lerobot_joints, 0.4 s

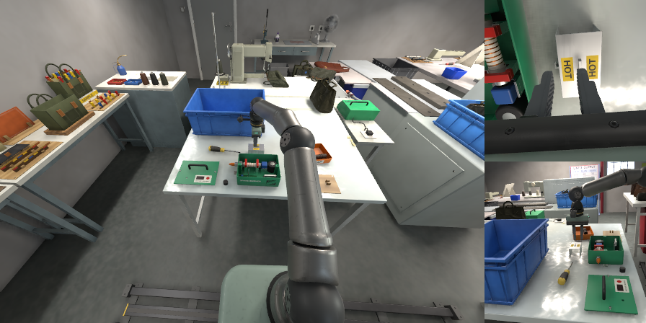R joints 4 62 30 48 -27 76 -70, 734 95 111, -1 0 -100, 100 -2 -1, 25. Torso joints 452. Base. Camera 13 152 704, 69 2 -72, 2 -100 0
{"j1.pos": 3.6, "j2.pos": 62.0, "j3.pos": 29.7, "j4.pos": 47.6, "j5.pos": -26.7, "j6.pos": 75.8, "j7.pos": -70.1, "grip.pos": 23, "t1.pos": 452.0, "forward.pos": 0.0, "left.pos": 0.0, "turn_left.pos": 0.0}

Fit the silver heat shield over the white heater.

{"j1.pos": 2.1, "j2.pos": 66.3, "j3.pos": 29.2, "j4.pos": 38.0, "j5.pos": -27.0, "j6.pos": 79.9, "j7.pos": -73.0, "grip.pos": 23, "t1.pos": 452.0, "forward.pos": 0.0, "left.pos": 0.0, "turn_left.pos": 0.0}
